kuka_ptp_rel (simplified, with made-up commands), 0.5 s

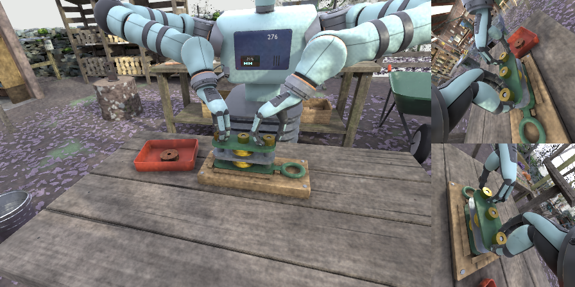R joints 105 60 -95 123 76 -57 79, 465 -62 120, 0 -2 -100, 80 61 -1, 29, tips 14 20 105, 18 61 105, 4 61 105. L joints 96 62 -86 115 99 -47 24, 468 60 119, 0 1 -100, -42 91 1, 28, tips 12 -21 104, 19 -61 105, 4 -61 105. Torso joints 211. Base. Camera 932 80 377, -82 -27 -50, -28 96 -7

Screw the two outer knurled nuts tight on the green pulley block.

R: PTP_REL {A1 -10.80, A2 -1.09, A3 11.88, A4 -16.31, A5 49.72, A6 0.58, A7 -90.07}
R: GRIP(24.8)
R: SET_thumb({thumb_x -0.5, thumb_y 7.5, thumb_z -1.5})
R: SET_index({index_x 0.1, index_y -3.9, index_z -0.5})
L: PTP_REL {A1 9.61, A2 -10.29, A3 -7.29, A4 7.53, A5 -15.43, A6 -37.66, A7 93.59}
L: GRIP(26.3)
L: SET_thumb({thumb_x 0.1, thumb_y -4.4, thumb_z -1.0})
L: SET_index({index_x -1.9, index_y 3.6, index_z -0.5})
